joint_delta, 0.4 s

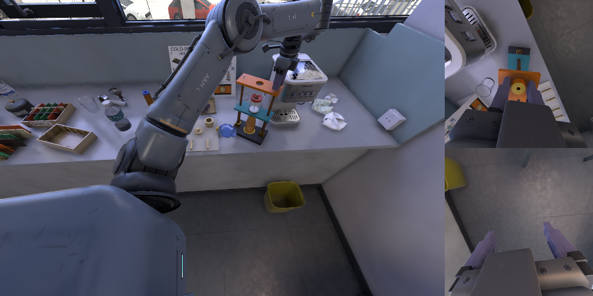R joints 17 0 3 83 -5 -100 3, 530 -256 947, 0 0 -100, 0 -100 0, 94. L joints -45 143 3 50 -70 61 42, 512 631 1340, 0 0 -100, -71 -70 0, 34. Torso joints 593. Base. Head 81 55. Camera 172 71 1716, 9 57 -82, 99 -16 0

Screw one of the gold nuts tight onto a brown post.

R500500500500500501500500 L495499509490485496972500 B500500500 E500500
